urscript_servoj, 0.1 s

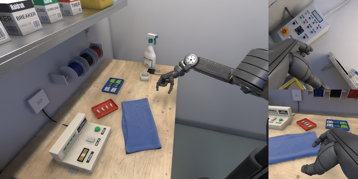R joints -56 3 80 115 98 -64 -2, 95 -526 1021, 51 39 -77, 61 -80 0, 33, tips 12 8 105, 13 70 106, 5 37 62, -8 34 55, -18 33 50. L joints 38 47 -29 112 88 -18 70, 556 111 1307, 8 -98 17, -99 -9 -6, 81, tips 13 10 103, 18 -89 104, 3 -89 105, -11 -90 102, -24 -88 86. Torso joints 840. Camera 505 -96 1501, -37 -68 -63, -87 49 -2
servoj([-0.9828, 0.0568, 1.3953, 2.0022, 1.7076, -1.1161, -0.0347]) # right
rq_move(151) # right
set_thumb([0.012, 0.008, 0.105]) # right
set_index([0.013, 0.070, 0.106]) # right
set_middle([0.005, 0.037, 0.062]) # right
set_ring([-0.008, 0.034, 0.055]) # right
set_little([-0.018, 0.033, 0.050]) # right
servoj([0.6589, 0.8168, -0.5022, 1.9542, 1.5402, -0.3064, 1.2269]) # left
rq_move(0) # left
set_thumb([0.013, 0.010, 0.103]) # left
set_index([0.018, -0.089, 0.104]) # left
set_middle([0.003, -0.089, 0.105]) # left
set_ring([-0.011, -0.090, 0.102]) # left
set_little([-0.024, -0.088, 0.086]) # left
set_torso([0.840])

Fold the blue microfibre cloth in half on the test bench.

halt
